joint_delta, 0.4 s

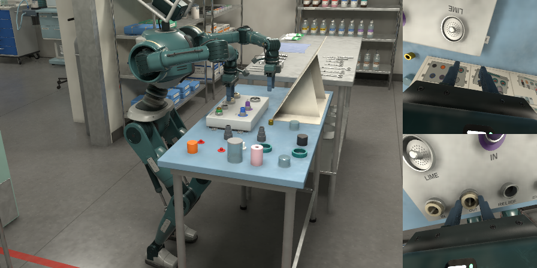R joints 102 -4 -103 101 -80 75 102, 310 97 83, -1 0 -100, 0 -100 0, 38. L joints 93 47 -92 98 -88 90 -129, 480 218 115, 0 -1 -100, 0 100 -1, 46. Torso joints 377. Base. Camera 945 -1804 728, -36 85 -38, 93 37 -3

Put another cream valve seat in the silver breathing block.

R498499498499498498500495 B500500500
